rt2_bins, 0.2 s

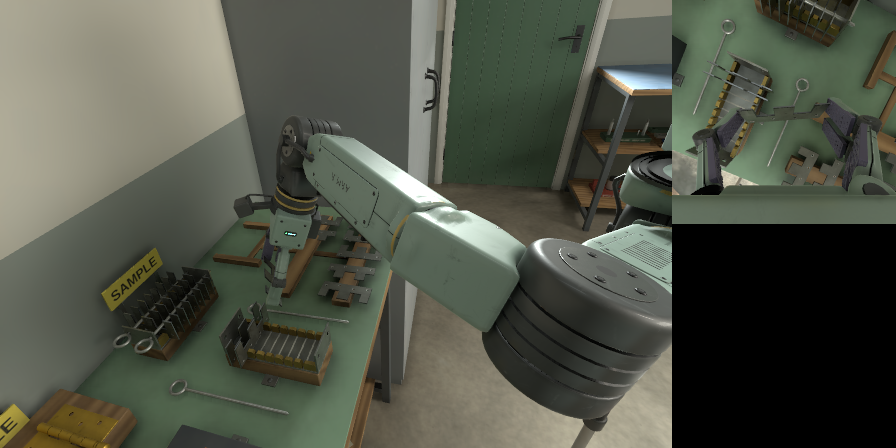R 784 80 959, 36 13 -93, 40 -92 3, 99. Base. Camera 517 494 1356, 28 -80 -54, -96 -28 -9

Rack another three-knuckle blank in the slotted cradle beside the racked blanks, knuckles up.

0 126 151 131 142 97 90 70 128 128 128
